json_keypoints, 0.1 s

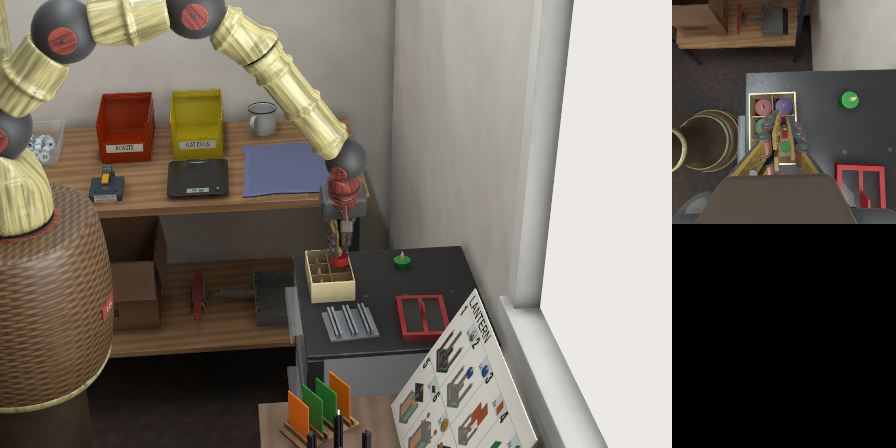R 627 280 98, -9 39 -92, 97 25 1, 8. Camera 864 -1671 1255, -11 86 -49, 99 12 0
{"arm": {"points": [638.6, 233.2, 208.1, 613.8, 276.1, 97.9, 641.2, 283.1, 98.1]}}

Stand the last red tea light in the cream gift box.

{"arm": {"points": [638.8, 232.8, 195.8, 614.1, 275.7, 85.5, 641.6, 282.5, 85.7]}}
